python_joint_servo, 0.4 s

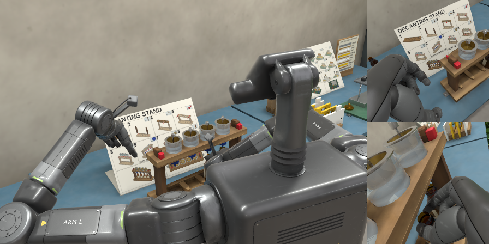R joints 88 12 -123 88 -155 87 17, 613 -92 141, 84 22 -50, 25 -97 0, 9, tips 15 29 124, 15 60 125, 6 45 63, -10 43 56, -22 42 51. L joints 70 68 -44 120 82 -75 57, 440 233 347, 0 -42 -91, -100 0 0, 26, tips 15 -18 124, 15 -75 126, 6 -43 74, -10 -41 66, -22 -39 59. Torso joints 338. Base. Camera -513 369 910, 85 -27 -45, -32 -95 -4
right.servo_j([1.540, 0.212, -2.149, 1.528, -2.706, 1.522, 0.295])
right.gripper.move(0.009)
right.move_thumb(0.015, 0.029, 0.124)
right.move_index(0.015, 0.060, 0.125)
right.move_middle(0.006, 0.045, 0.063)
right.move_ring(-0.010, 0.043, 0.056)
right.move_little(-0.022, 0.042, 0.051)
left.servo_j([1.215, 1.191, -0.775, 2.091, 1.427, -1.303, 0.989])
left.gripper.move(0.026)
left.move_thumb(0.015, -0.018, 0.124)
left.move_index(0.015, -0.075, 0.126)
left.move_middle(0.006, -0.043, 0.074)
left.move_ring(-0.010, -0.041, 0.066)
left.move_little(-0.022, -0.039, 0.059)
torso.move(0.338)
base.move(0.000, 0.000, 0.000)

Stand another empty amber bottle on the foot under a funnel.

right.servo_j([1.531, 0.190, -2.142, 1.461, -2.700, 1.484, 0.271])
right.gripper.move(0.000)
right.move_thumb(0.018, 0.049, 0.118)
right.move_index(0.019, 0.041, 0.117)
right.move_middle(0.006, 0.045, 0.062)
right.move_little(-0.021, 0.041, 0.052)
left.servo_j([1.215, 1.191, -0.775, 2.092, 1.427, -1.304, 0.990])
left.move_index(0.016, -0.075, 0.125)
left.move_middle(0.006, -0.044, 0.074)
left.move_ring(-0.010, -0.041, 0.065)
left.move_little(-0.021, -0.039, 0.059)
